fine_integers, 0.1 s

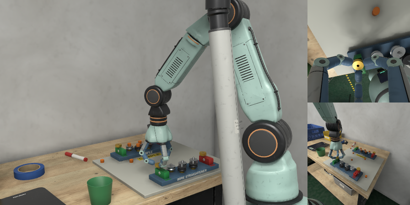R 313 140 66, 0 0 -100, -72 -69 0, 27, tips 0 -24 132, 18 10 132, -18 10 132. Base. Camera -599 803 509, 80 -57 -19, -58 -81 -2
31326,13985,6586,-28874,12292,73,2747,0,-2364,13240,1816,963,13218,-1848,999,13201,0,0,0

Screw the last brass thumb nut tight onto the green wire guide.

31348,14042,6490,-30339,8043,64,3177,0,-2429,13236,2054,1162,13217,-2038,1131,13201,-15,-18,1
